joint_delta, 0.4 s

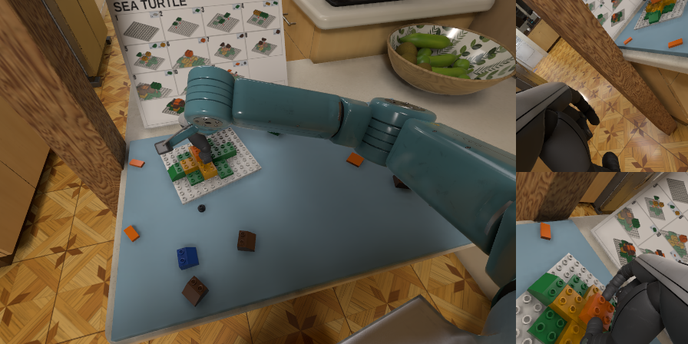R joints 79 23 -69 101 36 -87 60, 593 -66 62, -2 -2 -100, 99 11 -2, 16, tips 18 25 107, 18 67 108, 7 45 63. L joints 92 102 -77 129 91 -52 2, 428 383 135, 0 0 -100, -91 42 0, 26, tips 16 -18 106, 16 -75 107, 6 -44 74. Torso joints 171. Base. Head -24 52. Camera 199 -31 470, 56 -25 -79, -41 -91 0

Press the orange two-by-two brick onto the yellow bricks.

R493502501500499508502485t500508497i501490496m500500501 L500500500500500500500501t499500500i500500500m500500500 B500500500
